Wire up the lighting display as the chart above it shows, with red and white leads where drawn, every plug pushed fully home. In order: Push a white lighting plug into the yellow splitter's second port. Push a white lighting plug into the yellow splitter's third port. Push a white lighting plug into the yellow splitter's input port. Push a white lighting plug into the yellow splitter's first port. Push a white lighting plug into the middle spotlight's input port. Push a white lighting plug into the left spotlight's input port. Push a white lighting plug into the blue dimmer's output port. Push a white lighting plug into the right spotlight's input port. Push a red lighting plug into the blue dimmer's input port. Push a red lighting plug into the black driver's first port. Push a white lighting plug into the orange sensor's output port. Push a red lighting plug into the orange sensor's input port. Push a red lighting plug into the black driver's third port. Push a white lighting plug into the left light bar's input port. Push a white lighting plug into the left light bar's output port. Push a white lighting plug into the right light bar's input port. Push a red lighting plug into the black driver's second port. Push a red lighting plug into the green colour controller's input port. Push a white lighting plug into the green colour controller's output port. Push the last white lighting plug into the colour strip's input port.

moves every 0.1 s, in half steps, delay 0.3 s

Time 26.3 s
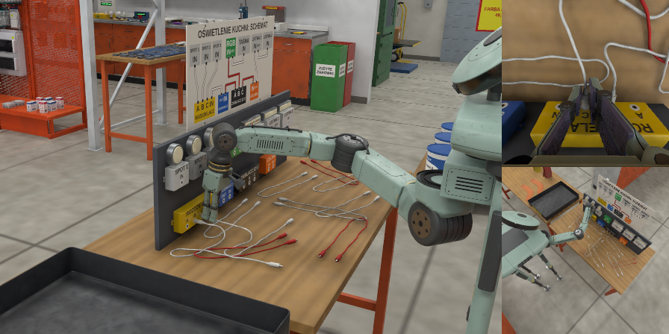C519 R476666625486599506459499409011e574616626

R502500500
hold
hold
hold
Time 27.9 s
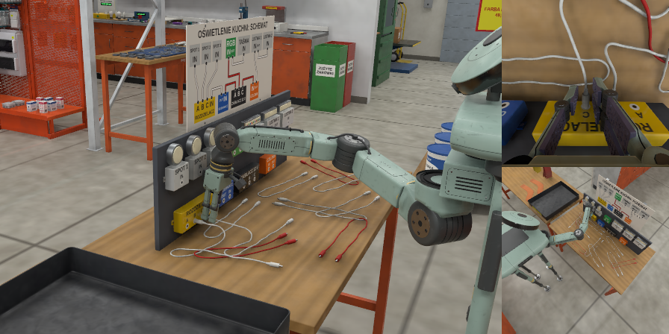C519 R476666626484599506459499409022e576616627

R541460498
R558458520500498500500
R570466548498498498500
R577474572498496498500e570492522
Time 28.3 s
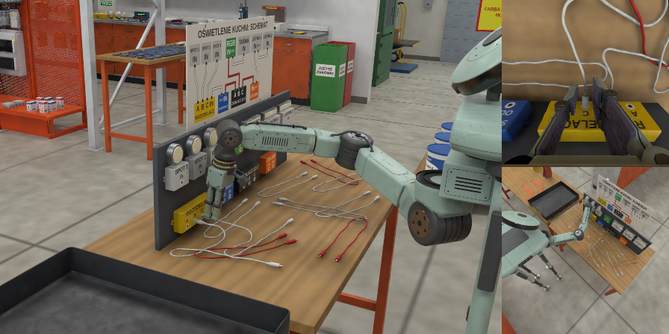C519 R480662624484598507459499409022e578614628

R579484584498496498500e574492519
R582490589499496496500e570498516
R582498591499496496500e567506514
R580506588498496498500e563514513
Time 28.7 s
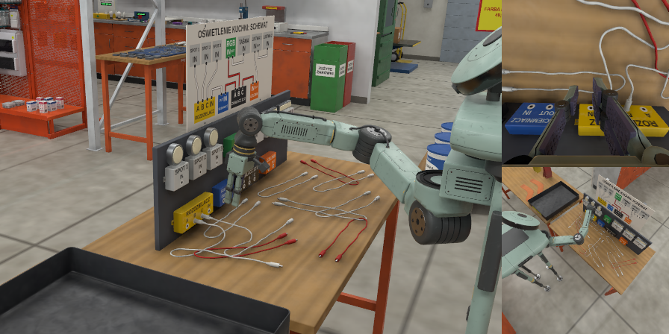C519 R495655636484599506461499408022e591610632

R579516586500496498500e559516511
R579524586501496496500e553516508
R577530584501496496500e550518505
R573532579498496498500e544520504
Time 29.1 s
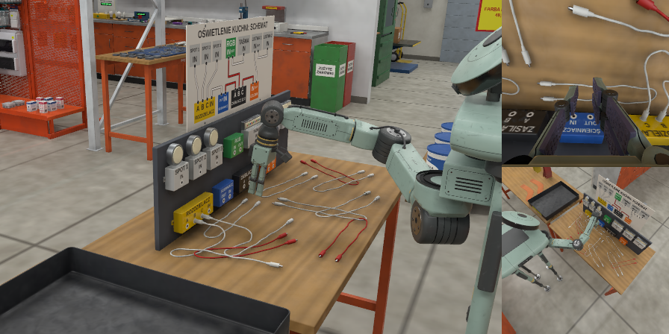C519 R513655655486599504464499407022e607612636

R559528565e534518503
R542518546500498498500
R526512528
R510504512
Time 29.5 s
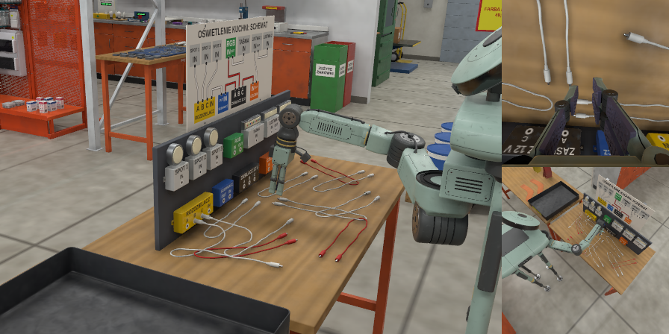C519 R527661671487599503467499406022e618616637

hold
hold
hold
hold
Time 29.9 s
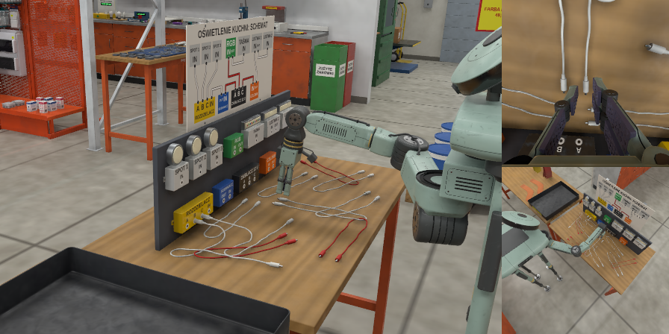C519 R534663678488599503468499405022e621618638

hold
R498500500
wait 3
R500526498
R500550498502498500500
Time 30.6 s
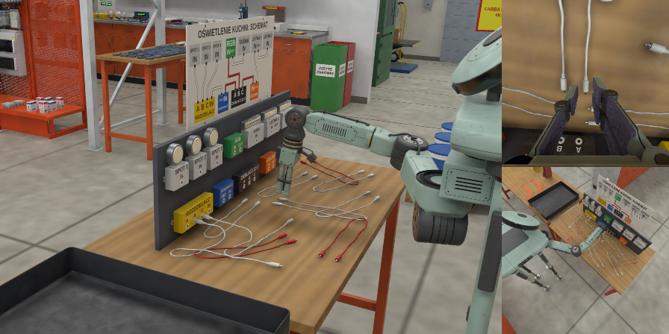C519 R533663678488599503467499405022e621618638

R500558500e508524503
R500546500
R500528498
R500516498500500500478
